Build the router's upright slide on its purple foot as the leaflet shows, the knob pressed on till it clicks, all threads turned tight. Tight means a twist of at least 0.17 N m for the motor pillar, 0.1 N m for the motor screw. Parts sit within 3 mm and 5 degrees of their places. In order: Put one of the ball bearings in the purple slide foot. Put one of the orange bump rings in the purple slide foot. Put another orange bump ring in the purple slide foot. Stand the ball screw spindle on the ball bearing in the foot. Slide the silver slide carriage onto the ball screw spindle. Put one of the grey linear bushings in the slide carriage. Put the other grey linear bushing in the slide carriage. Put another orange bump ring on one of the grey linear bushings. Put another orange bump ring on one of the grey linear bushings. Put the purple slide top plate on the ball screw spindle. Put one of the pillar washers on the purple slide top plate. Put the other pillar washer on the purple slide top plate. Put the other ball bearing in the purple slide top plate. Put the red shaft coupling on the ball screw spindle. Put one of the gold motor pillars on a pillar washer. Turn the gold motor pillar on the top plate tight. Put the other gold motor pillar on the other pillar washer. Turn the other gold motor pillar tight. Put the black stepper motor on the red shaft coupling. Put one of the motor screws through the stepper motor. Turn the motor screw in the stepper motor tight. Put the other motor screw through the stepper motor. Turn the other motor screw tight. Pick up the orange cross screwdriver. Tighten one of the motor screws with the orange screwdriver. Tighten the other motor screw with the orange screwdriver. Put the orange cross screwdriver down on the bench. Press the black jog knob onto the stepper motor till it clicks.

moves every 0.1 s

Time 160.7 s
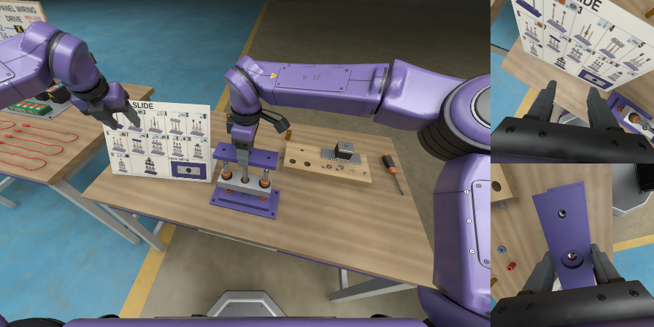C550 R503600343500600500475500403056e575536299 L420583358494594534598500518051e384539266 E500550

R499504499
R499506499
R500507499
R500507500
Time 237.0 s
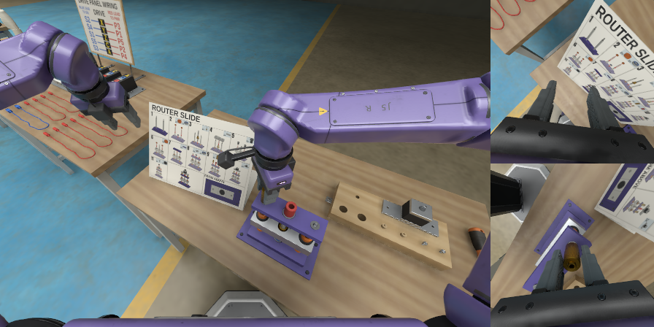C550 R516600311500600500460500592030e595532288 L420583358494594534598500518051e384540266 E500550

R500500499499423500500
R500500500500423500500
R500500500500423500500
R500500500500423500500
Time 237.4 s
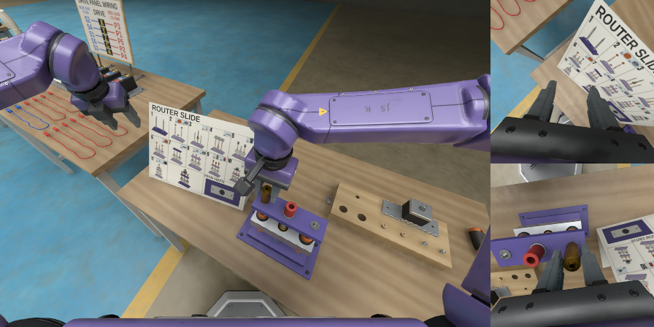C550 R516600311500600500406500535030e595533289 L420583358494594534598500518051e384540266 E500550

R500500500500423500500
R500500500499423500500
R500500500499427500500
R500500500499446500500
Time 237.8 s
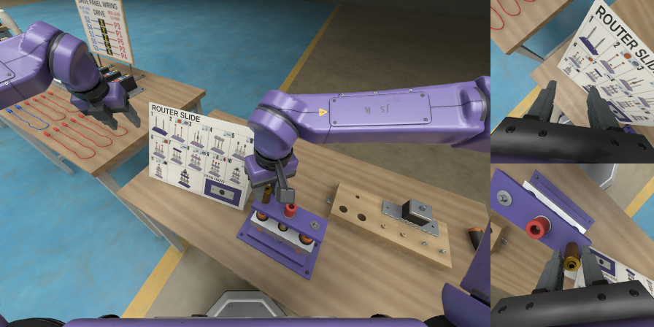C550 R516600311500600500409500458030e596534290 L420583358494594534598500518051e384540266 E500550

R500500500500467500500
hold
R500500500500495500487
hold
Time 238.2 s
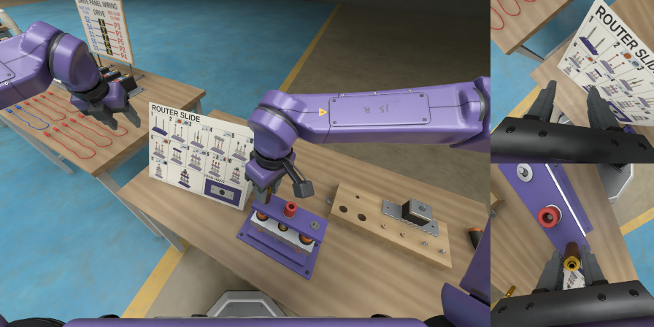C550 R516600311500600500424500434022e596534290 L420583358494594534598500518051e384540266 E500550

hold
hold
R500500499500504500494
R500500499500523500500
R500500499500546500500
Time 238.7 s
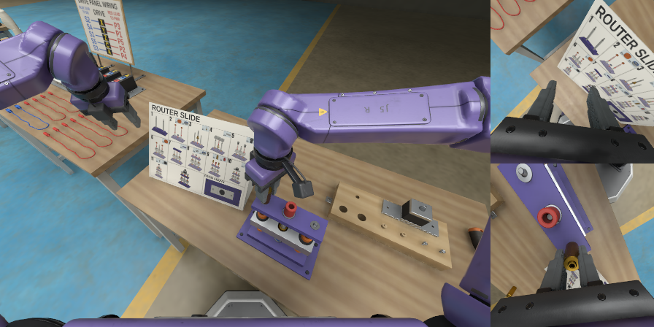C550 R516600311500600500422500438022e596534290 L420583358494594534598500518051e384539266 E500550

R500500499500565500500e499495497
R500500499500575500500
R500500499500578500500
R500500499501580499500
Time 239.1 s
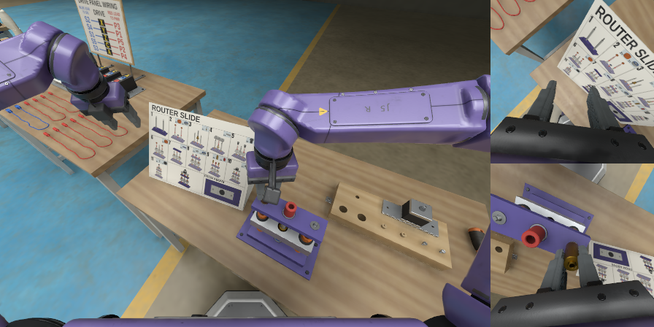C550 R516600311500600499400500503022e595533289 L420583358494594534598500518051e383540266 E500550

R500500499500580499500
R500500499500581499500
R500500499500581499500
R500500500500581499500
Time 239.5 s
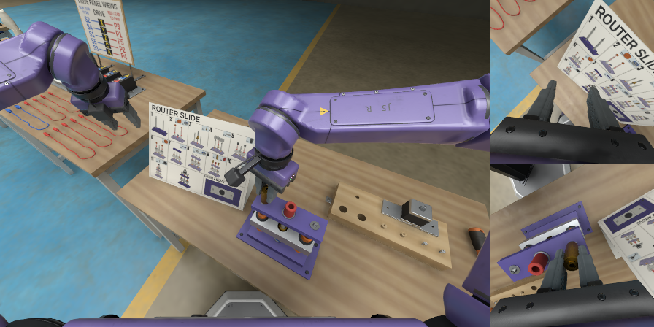C550 R516600311500600500427500568022e595532288 L420583358494594534598500518051e383540266 E500550

R499500500500581499500
R499500500500580499500
R499500500500580499500
R499500500500581499500
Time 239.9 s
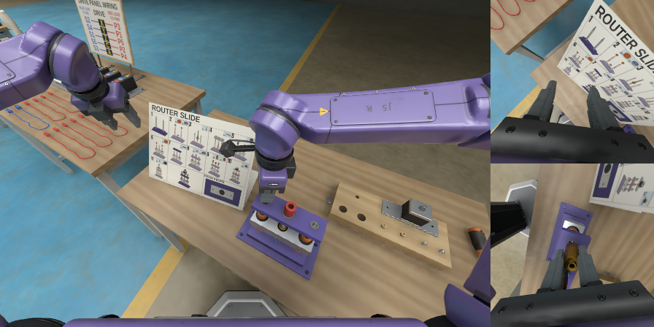C550 R516600311499600500512500599022e595531288 L420583358494594534598500518051e383540266 E500550

R499500500500581499500
R499500500500581499500e496492496
R499500500500581499500
R499500500500581499500
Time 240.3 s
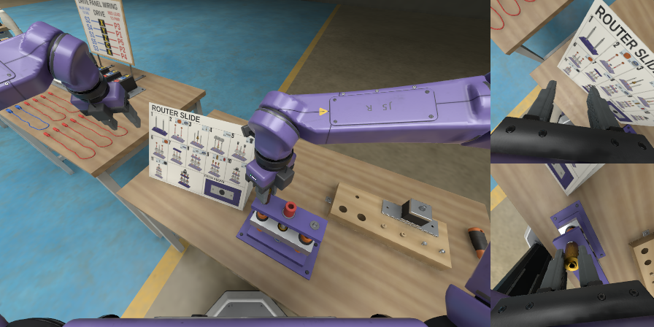C550 R516600311500600500575500566022e594530287 L420583358494594534598500518051e383540266 E500550

R500500500499581499500
R500500501500581500500
R500500501500581500500
R500500501500580500500
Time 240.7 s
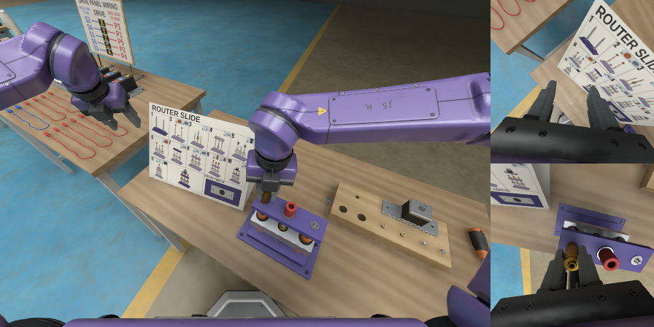C550 R516600311500600500598500479022e594528286 L420583358494594534598500518051e384540266 E500550

R500500501500580500500e495491494
R500500501500580500500
R500500501500581500500
R500500500500581500500
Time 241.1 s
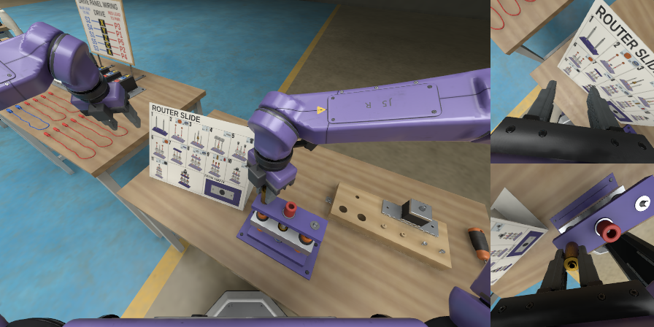C550 R516600311500600500559500419022e593526284 L420583358494594534598500518051e384540266 E500550

R500500500500581500500
R500500500500577500500
R500500500500558500500
hold
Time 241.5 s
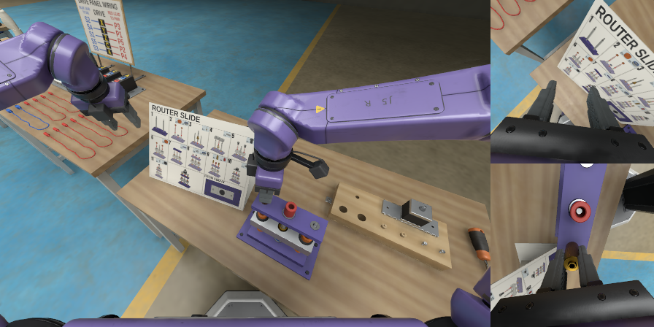C550 R516600311500600500474500403022e591523282 L420583358494594534598500518051e384540266 E500550

hold
hold
R500500500500502500500
hold
